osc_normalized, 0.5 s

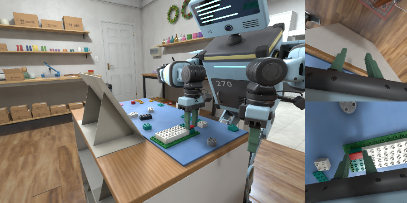R 526 37 50, 1 0 -100, 100 -2 1, 31. L 538 272 68, 1 0 -100, 97 23 1, 45. Base. Camera 1013 414 304, -59 -77 -24, -79 61 -2

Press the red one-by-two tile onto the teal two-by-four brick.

[0.001, 0.004, 0.010, 0.000, 0.000, 0.000, 0.16, 0.000, 0.000, 0.000, 0.000, 0.000, 0.000, 0.17, 0.000, 0.000, 0.000]
